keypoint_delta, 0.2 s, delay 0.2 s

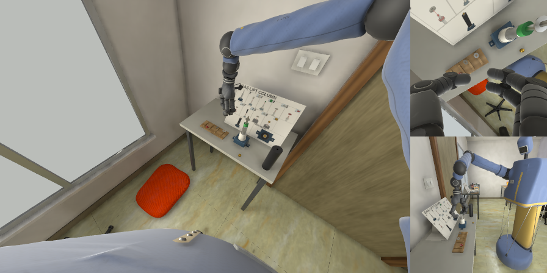R 120 512 670, 0 100 -1, 22 -1 -98, 30, tips 0 -27 159, 15 25 160, -15 25 160. Base. Camera 717, 0 74 67, 100 0 0

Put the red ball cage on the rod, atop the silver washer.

R444569532525500504477501496t500500499i500500500m500500500 B500500500
